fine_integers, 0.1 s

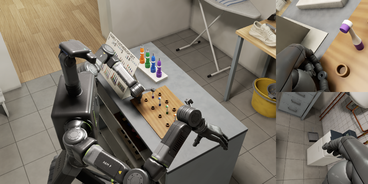R 559 -235 389, 0 0 -100, 100 0 0, 96, tips 15 -12 123, 21 106 124, 4 106 125, -13 107 122, -28 104 102. L 288 437 4, 0 1 -100, 3 -100 -1, 6, tips 17 -30 106, 18 -60 108, 7 -44 74, -10 -41 66, -22 -39 59. Base. Camera 254 -985 1398, 1 73 -68, 100 -4 -3
55858,-23521,38939,22196,22187,-8,9600,1493,-1203,12306,2112,10564,12424,394,10632,12533,-1255,10668,12163,-2816,10435,10223,28751,43736,351,-31355,-481,-62,649,1750,-3045,10648,1842,-5992,10751,667,-4396,7389,-970,-4072,6633,-2165,-3929,5937,0,0,0

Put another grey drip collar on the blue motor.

55927,-23505,38919,22203,22194,-5,9600,1492,-1200,12307,2113,10562,12425,393,10631,12533,-1256,10666,12164,-2816,10434,10224,28727,43575,841,-31390,-467,-7,489,1749,-3245,10547,1842,-5692,10651,667,-4396,7189,-970,-4072,6433,-2065,-3929,5737,4,-14,-1
